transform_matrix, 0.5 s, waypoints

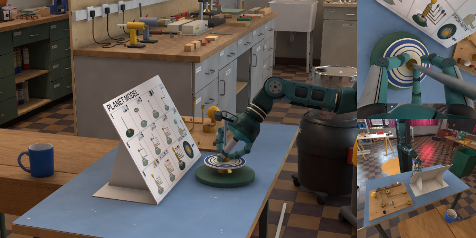R 416 195 75, 59 1 -80, 25 -95 17, 28, tips 0 -26 152, 17 10 150, -19 11 151. Base. Camera -515 1591 647, 60 -76 -27, -78 -62 0
matrix: 0.766 0.247 0.594 0.416 0.302 -0.953 0.007 0.195 0.568 0.174 -0.805 0.075; gripper: 0.028; thumb: 0.000 -0.026 0.152; index: 0.017 0.010 0.150; middle: -0.019 0.011 0.151
base: 0.000 0.000 0.000

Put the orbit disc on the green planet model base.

matrix: 0.768 0.248 0.590 0.416 0.305 -0.952 0.002 0.196 0.562 0.179 -0.807 0.090; gripper: 0.042; thumb: 0.000 -0.027 0.153; index: 0.025 0.015 0.152; middle: -0.025 0.014 0.152
